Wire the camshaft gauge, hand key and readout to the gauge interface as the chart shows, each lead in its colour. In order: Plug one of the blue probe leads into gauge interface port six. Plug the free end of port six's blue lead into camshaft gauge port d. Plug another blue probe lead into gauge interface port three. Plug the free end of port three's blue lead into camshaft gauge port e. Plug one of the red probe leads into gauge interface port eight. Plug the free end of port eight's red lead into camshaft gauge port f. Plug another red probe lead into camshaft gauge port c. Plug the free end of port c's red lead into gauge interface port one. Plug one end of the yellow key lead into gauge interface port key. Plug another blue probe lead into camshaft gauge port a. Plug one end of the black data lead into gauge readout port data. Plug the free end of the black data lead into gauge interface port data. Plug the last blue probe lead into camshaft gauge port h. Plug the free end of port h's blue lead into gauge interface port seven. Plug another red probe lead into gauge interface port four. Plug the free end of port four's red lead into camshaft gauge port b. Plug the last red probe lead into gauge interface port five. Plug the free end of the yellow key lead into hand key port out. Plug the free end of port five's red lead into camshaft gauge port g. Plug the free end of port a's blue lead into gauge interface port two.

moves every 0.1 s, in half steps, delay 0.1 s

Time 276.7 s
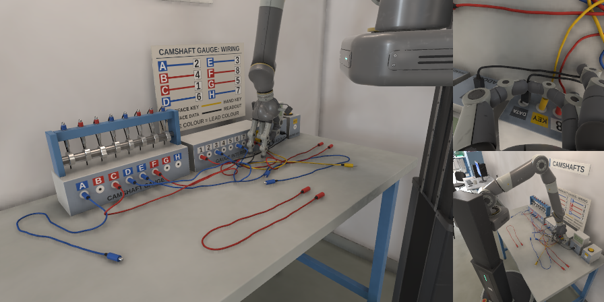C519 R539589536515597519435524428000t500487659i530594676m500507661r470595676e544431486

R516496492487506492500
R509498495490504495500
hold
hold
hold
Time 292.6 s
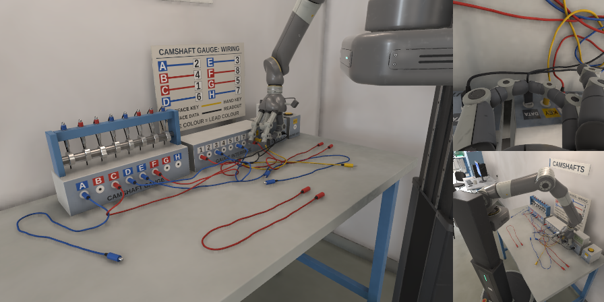C519 R540589538492598479433480429000t500488659i530595676m500508661r470595676e580444501

R487500498
hold
R490498501
hold
R490498501501500502500
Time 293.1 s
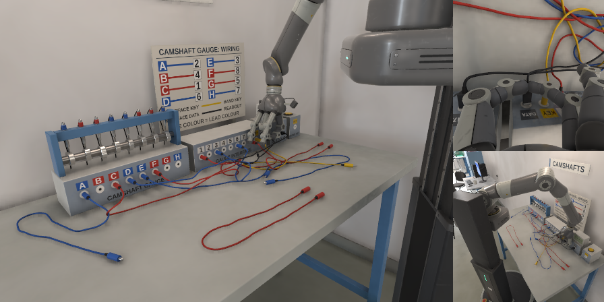C519 R539589538492598480432480429000t500488659i530595676m500508661r470595676e579444501

R488498502506500506500
R487498500510502511500
R486498503513502513500
R487498505510500511500
R482496510506500506500
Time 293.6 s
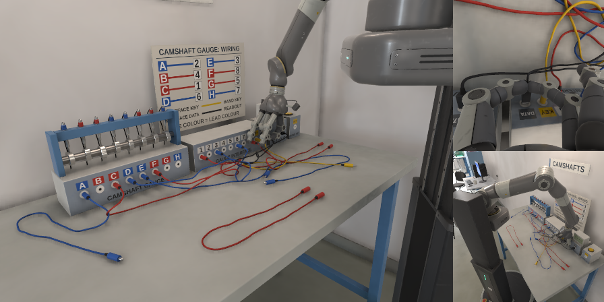C519 R539589537485598487432480429000t500487659i530595676m500507661r470595676e584442500

R478496516
R475496521
R472496522
hold
R483496512
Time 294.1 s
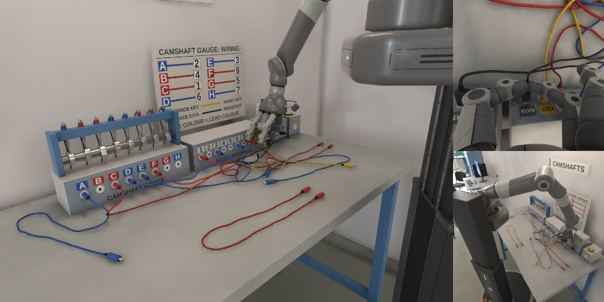C519 R538589538483598487432479430000t500487659i530595676m500507661r470595676e585442501

R488498508
R492498503
R496498499
R499498496
R498498494
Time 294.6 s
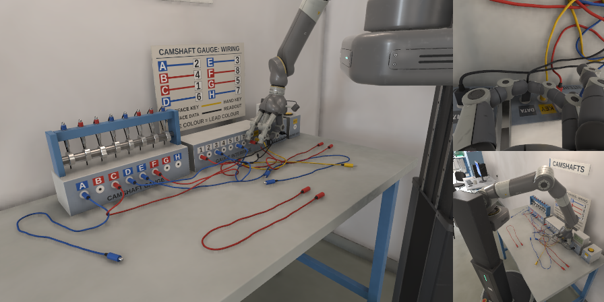C519 R538589538483598488432480429000t500487659i530595676m500507661r470595676e585441500

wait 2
R497498497t500508495i500503498m500489493r500503498
Rt500502496i500514492m500498496r500514492
Rt500495499i500524485m500507499r500522487
Rt500494499i500521487m500511500r500521487
R499492498t500493500i500514490m500511501r500516489
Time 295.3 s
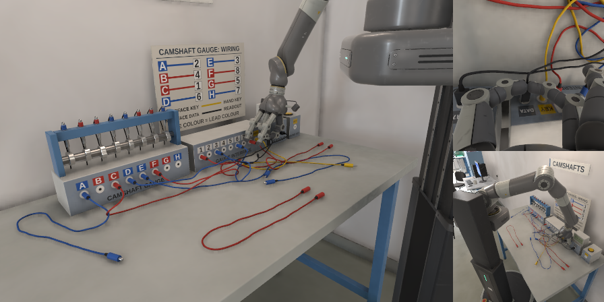C519 R538589538483598488432480429000t500486659i530603672m500507660r470603672e585441500

R501484497i500509493m500506501r500510492
R506466494t500497499i500506495m500502500
R512450485500504500500t500500499
R517438475499522498500t500501500
R517440464499544498500
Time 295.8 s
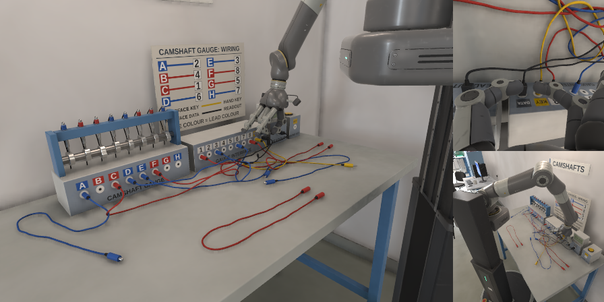C519 R539582536483598489432480430016t500479657i530624657m500518660r470624657e587434498

R510460461501562497500
R500482462501574497500
R495494466499580496500
R495498466499582496500
R495500466499580496500
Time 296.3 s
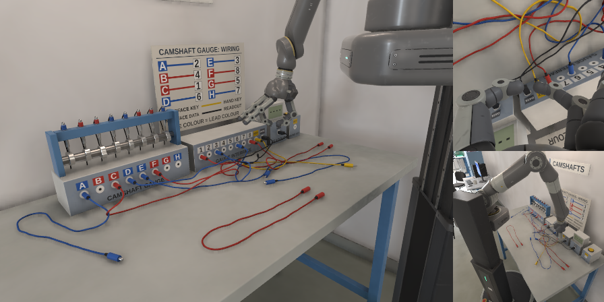C519 R540573527482598501403482481015t500480658i530625657m500518660r470625657e581417489

R495500466499580496500
R493502467499580496500
R491504467499580496500
R491504467497580497500
R491506467497580497500
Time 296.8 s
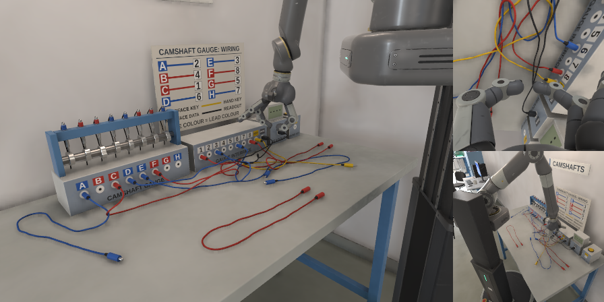C519 R539573518489599511418485555015t500480658i530625657m500518660r470625657e561412481

R491506467497580497500
R490506470497578497500
R492506469495578498500
R491508467496580499500
R492508469498580501500
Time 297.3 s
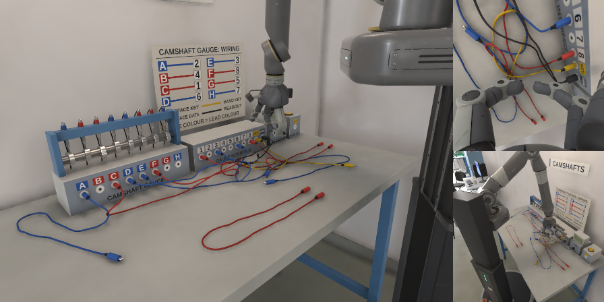C519 R537575509500599511480489597015t500480658i530625657m500518660r470625657e541412471

R492506469498580501500e426518451
R492506469496580501500e428520451
R490506470496580501500e440522455
R492508471496580501500
R494508470499580503500
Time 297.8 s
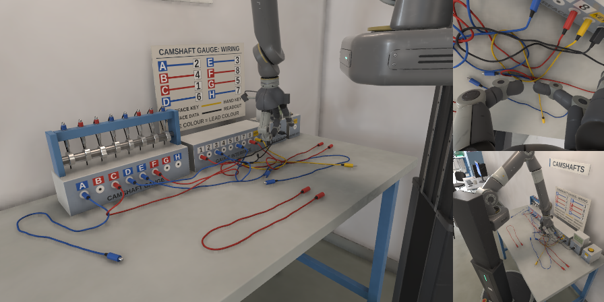C519 R535576502505600506549492587015t500480658i530625657m500518660r470625657e523416459

R492508471499578503500
R493508468499578503500
R493508468499580503500
R494508470501580504500
R494510470501580504500
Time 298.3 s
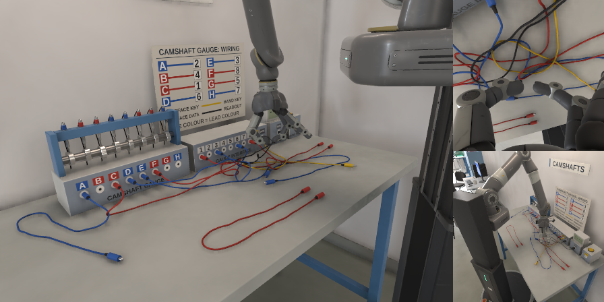C519 R533579492505600500598496520015t500480658i530625657m500518660r470625657e513421450

R493510468501580504500
R493512467501580504500
R492514465503576503500
R493516462503552501500
R491516463500528500500
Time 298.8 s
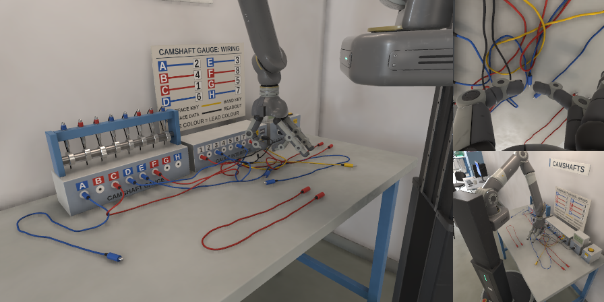C519 R531582483501600500584499446015t500480658i530625657m500518660r470625657e508425444

R496512476500512500500
hold
hold
hold
hold
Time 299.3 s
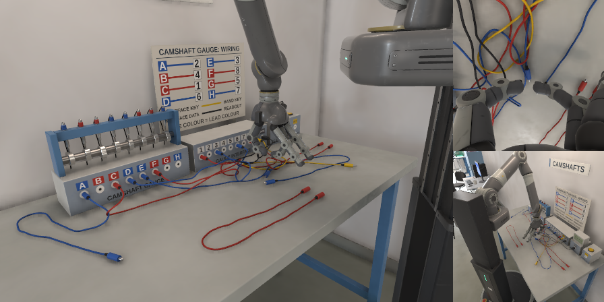C519 R530584478501600500576500435015t500480658i530625657m500518660r470625657e505426441

hold
R498500501
hold
R497500499
hold
hold
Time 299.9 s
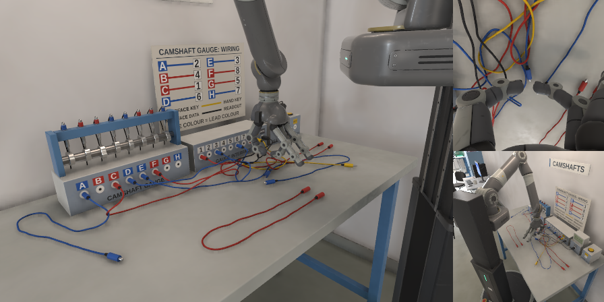C519 R529584478500600500577500436015t500480658i530625657m500518660r470625657e505426441

R504524507500486500500
R509548514500474500500
R509554514500474500500
R506546511500478500500
R506534504500486500500
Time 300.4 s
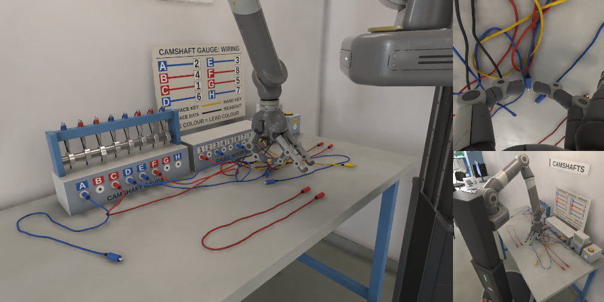C519 R530592480501600500585500448015t500480658i530625657m500518660r470625657e503435445

R503526501501494502500
R500520500
R500514500500500500500
R500506500
hold
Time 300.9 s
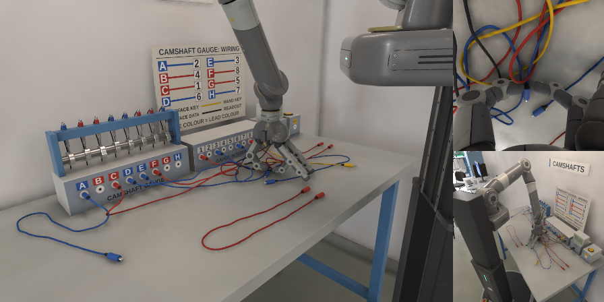C519 R531599481500600500589500454015t500480658i530625657m500518660r470625657e501442447

hold
hold
hold
R502500499
hold
hold
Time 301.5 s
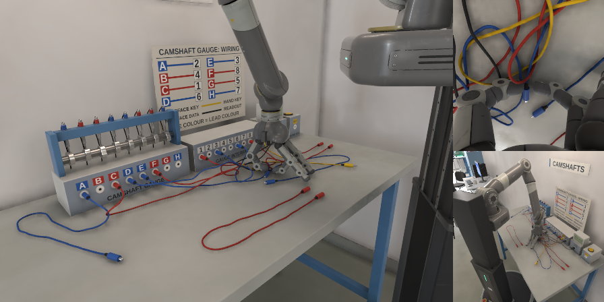C519 R531600481500600500589500454015t500480658i530625657m500518660r470625657e501443447

hold
Rt500504500m500496500
R500502500t500505500m500495500
Rm500495500
Rt500504500m500495500
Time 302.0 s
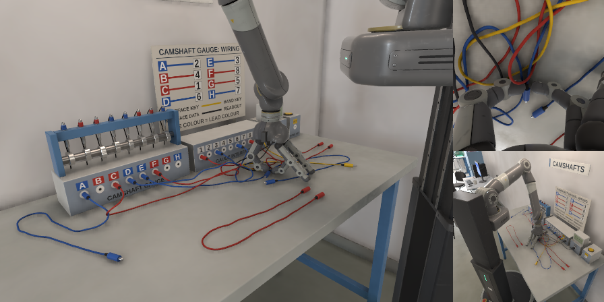C519 R531600481500600500589500454008t500483658i530625657m500514660r470625657e501443447

Rt500504500m500495500
Rt500504500m500495500
R500498500t500499500m500498500
R500496500t500502498i500498501m500495497r500499501
R500492500t500503498i500495504m500494497r500497503
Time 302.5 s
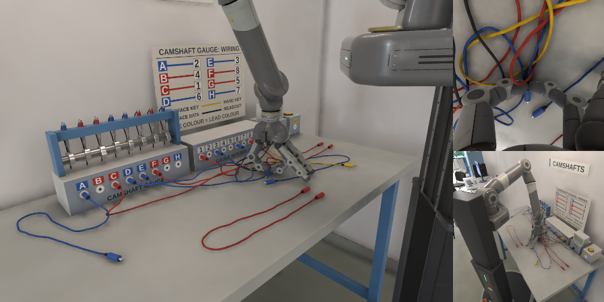C519 R531600481500600500589500454000t500486658i530625657m500509661r470625657e501443447

R500486500i500493506m500495497r500495504
R500478500t500504498i500494505m500494497r500494505
R500472500i500492506m500493496r500494504
R500470500t500505497i500492506r500492506
R500474500i500492505m500492495r500492506
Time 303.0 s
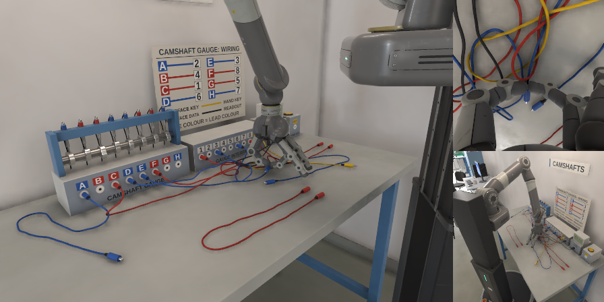C519 R531594481500600500589500454000t500486658i530615665m500509660r470617664e502438446

R500486500t500506497i500492505m500491495r500492505
R500494500i500493505r500492505
Rt500507496i500492505m500489494r500493504
Ri500493504m500488493r500492505
R499500498t500507496i500496502r500492504
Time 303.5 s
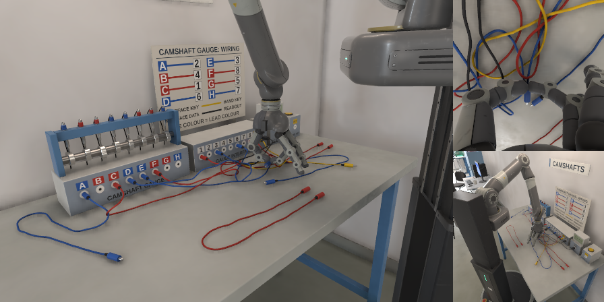C519 R531591481500600500589500454000t500487658i530603673m500509660r470605671e503434446

R487500486497494497500i500496502
R472496467494486496500i500496502r500495502
R456492452494474494500
R444488441492462494500i500497501r500497501
R436480442492448494500
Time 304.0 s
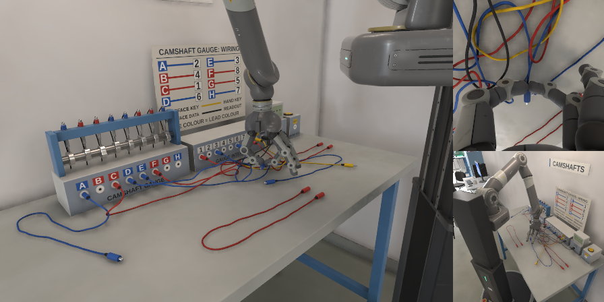C519 R524590473504600496594495467000t500487658i530597675m500509660r470597675e502432440

R435472446492434494500
R448470461492424496500i500499500
R465472478491420499500
R475476489492420501500
R480480492494422500500
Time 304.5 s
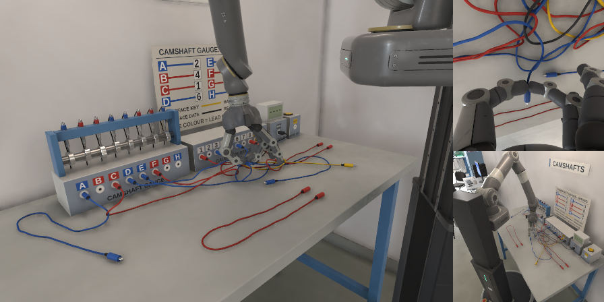C519 R511583462511599494594492534000t500487658i530595676m500509660r470595676e501425425

R477480489496420499500
R476480487496420501500
R475480489497420503500
R476482491499422503500
R475484489499422504500
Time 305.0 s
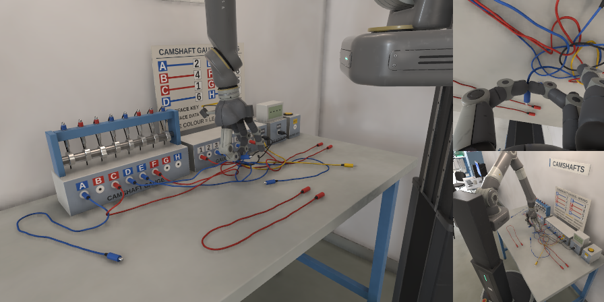C519 R504577460512599500543495590000t500487658i530595676m500509660r470595676e505418423

R473486488502422506500
R474488492502422506500
R473488495502422506500
R472490493502422506500
R470494493503420508500
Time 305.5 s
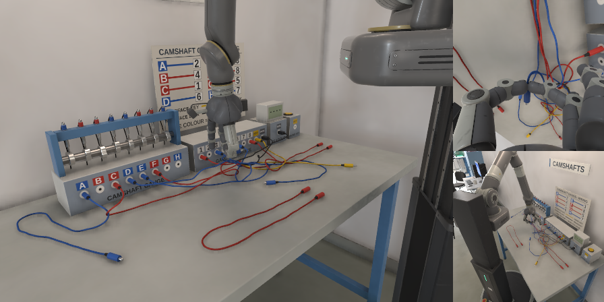C519 R498574457505600508476494597000t500487658i530595676m500509660r470595676e510412425

R471496495504420507500
R472498499505422509500
R470500498503422509500
R470502500503422508500
R471504501502422506500
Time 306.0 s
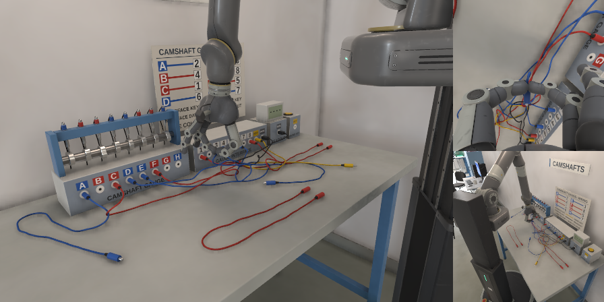C519 R488573456489599510412486546000t500487658i530595676m500509660r470595676e515409435

R471506501500422506500
R470508506500422506500
R472510510499422504500
R474514509498420505500
R474520511498422505500
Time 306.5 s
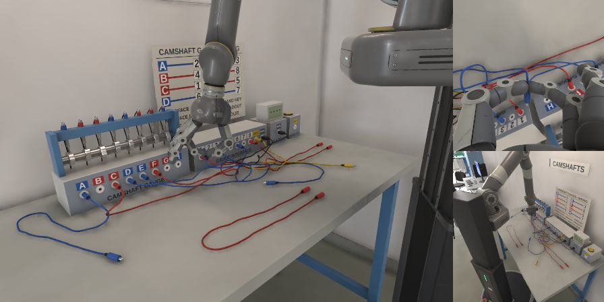C519 R480576457481598499406482472000t500487658i530595676m500509660r470595676e521412451

R469530521498430505500
R464542529495440504500
R463548534497466503500
R465548535499490503500
R472536524
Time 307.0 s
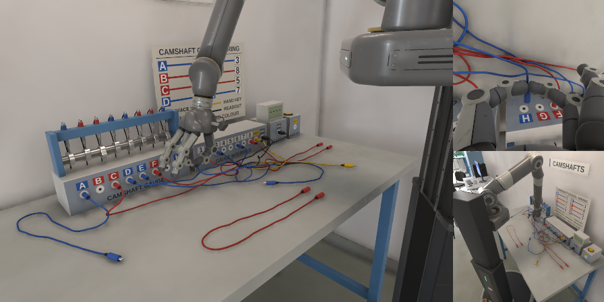C519 R471586464482597487433478429000t500487658i530595676m500509660r470595676e528429474

R483524518
R493512511
hold
hold
R500500500
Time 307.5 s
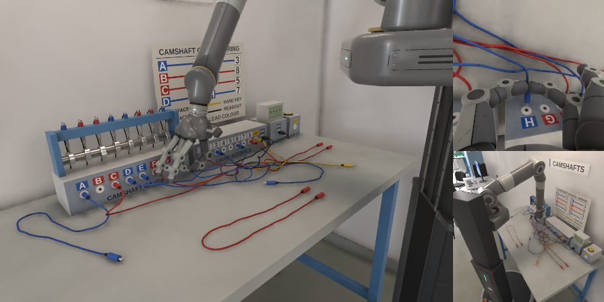C519 R467591467482597487433478429000t500487658i530595676m500509660r470595676e527436478

hold
R500500500
hold
hold
hold
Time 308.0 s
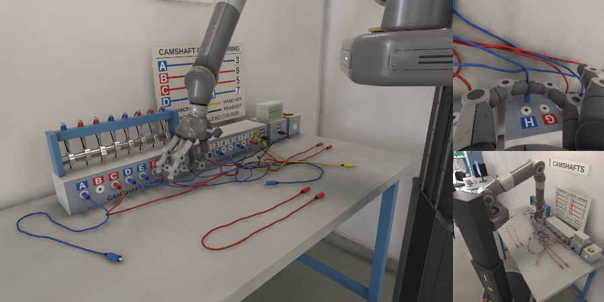C519 R467591467482597487433478429000t500487658i530595676m500509660r470595676e527436478

hold
hold
hold
hold
hold
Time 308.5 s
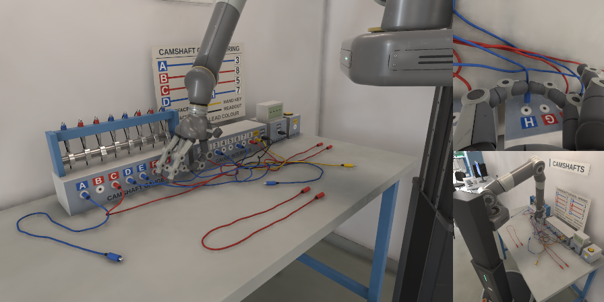C519 R467591467482597487433478429000t500487658i530595676m500509660r470595676e527436478

hold
R500500500500498500500
hold
hold
R496500506
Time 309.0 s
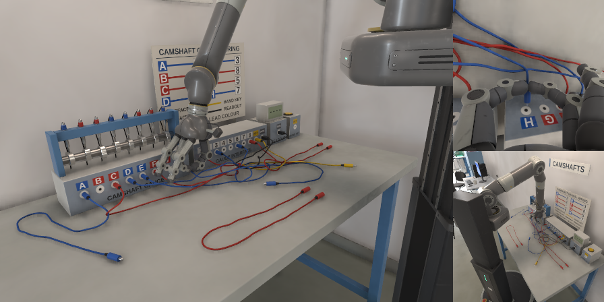C519 R467591467482597487433478429000t500487658i530595676m500509660r470595676e527436478

R489502512
R488504515
R491502511
R492500509
R492500507
